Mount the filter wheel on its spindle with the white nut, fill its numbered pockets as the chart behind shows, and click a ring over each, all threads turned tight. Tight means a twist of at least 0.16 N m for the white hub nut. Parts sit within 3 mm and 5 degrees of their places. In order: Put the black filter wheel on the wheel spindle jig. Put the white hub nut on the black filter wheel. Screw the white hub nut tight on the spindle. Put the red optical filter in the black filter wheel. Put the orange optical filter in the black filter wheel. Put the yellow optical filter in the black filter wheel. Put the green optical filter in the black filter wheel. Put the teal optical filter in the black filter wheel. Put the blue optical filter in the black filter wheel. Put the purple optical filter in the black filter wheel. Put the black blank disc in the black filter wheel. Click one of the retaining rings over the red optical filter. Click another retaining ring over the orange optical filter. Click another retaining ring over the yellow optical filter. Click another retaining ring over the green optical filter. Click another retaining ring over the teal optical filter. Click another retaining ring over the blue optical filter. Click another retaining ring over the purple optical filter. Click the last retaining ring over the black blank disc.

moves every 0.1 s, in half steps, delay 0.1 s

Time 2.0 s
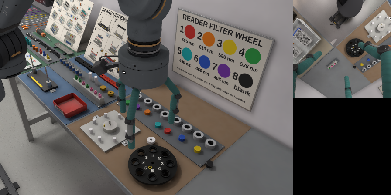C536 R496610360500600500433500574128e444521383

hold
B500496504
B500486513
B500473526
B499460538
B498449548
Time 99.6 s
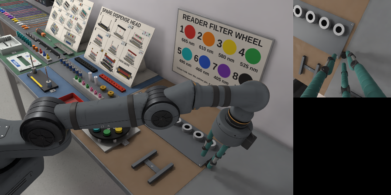C536 R554671389484598515594510532038e508606374

hold
hold
R500502500
hold
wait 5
R509508495499500494500e488456513
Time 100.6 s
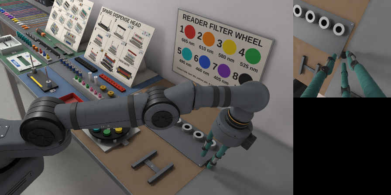C536 R554672389484597515594511532038e508606374

R509516495500502488500e475418521
R502516502e476438513
R500512502e487474504
R502512498500500498500
R502512500500500498477
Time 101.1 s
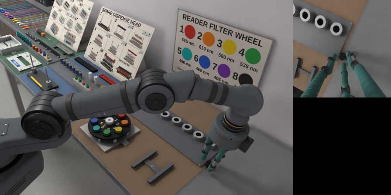C536 R555676388489598516595505531038e504595377

R499508504
hold
R500502500
R500502500
hold
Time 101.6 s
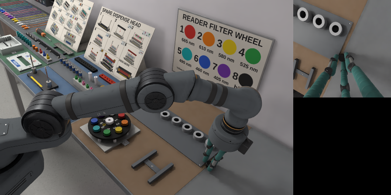C536 R555677389490598516595504531024e504595377

hold
R496488501
R491476507
R476474517498500500500
R456478528494500497500
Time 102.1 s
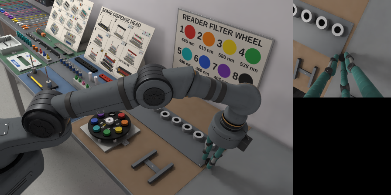C536 R553673390490598515595504531024e501590379

R436478540495500495500
R423476550495500495500
R412476555494500497500
R403476560494500499500
R398476565494500499500
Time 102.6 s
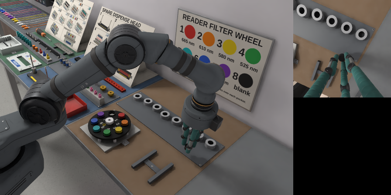C536 R535667402496599512595500531024e486572391

R396476565494500499500
R396478565494500499500
R398480565494500497500
R398484565494500497500
R396486567
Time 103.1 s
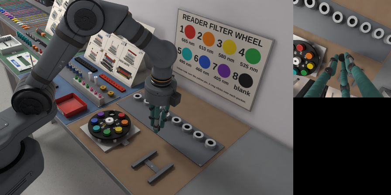C536 R505661422500600507595497531024e455555407

R396488567496500499500
R400490565494500497500
R403496562494500497500
R407500558494500497500
R421506550496500497500
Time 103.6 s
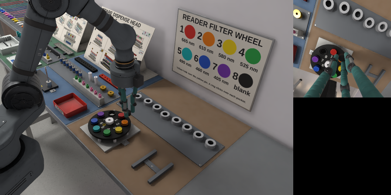C536 R481659437503600504595496531024e436551415

R436512542496500497500
R454516530496500497500
R469516522
R482510512
hold
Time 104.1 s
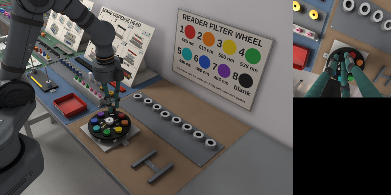C536 R467662447506600500595494531024e425550421

hold
hold
R500512500
R500520498
R500520498
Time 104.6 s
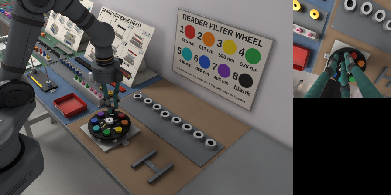C536 R467665447505600501595495531024e426551422

R500516500500500498500
R500514500
R500510500
hold
R502504500
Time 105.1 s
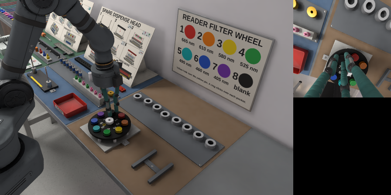C536 R467667447506600501595494531024e427552423

hold
hold
R502502500500500500510
hold
R502500500
R500496500
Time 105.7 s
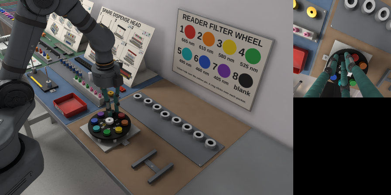C536 R467668447506600501595494531031e427552423

R498482500
R502472502500500500517
R518474515500506500500
R537482527500514502500
R555492542499518504500
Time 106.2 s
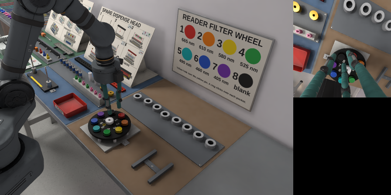C536 R468663448506600501595494529045e426551422

R566498551499520504500
R575506557502520502500
R582510564502520502500
R582518564502520502500
R577522559502520502500
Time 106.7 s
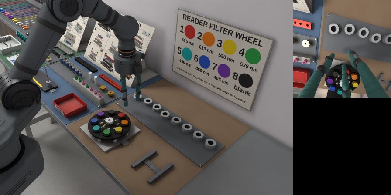C536 R487663461503600499599497511051e443560431

R564524549504520501500
R551524539504520501500
R536524529502516500500
R527522522502512500500
R515514512502508498500
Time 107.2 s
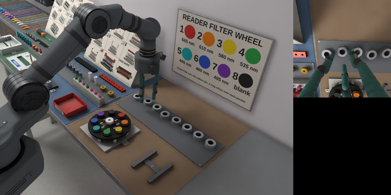C536 R503670474500600499600500492051e460577440

hold
hold
hold
R502512500
R502524498502500500500
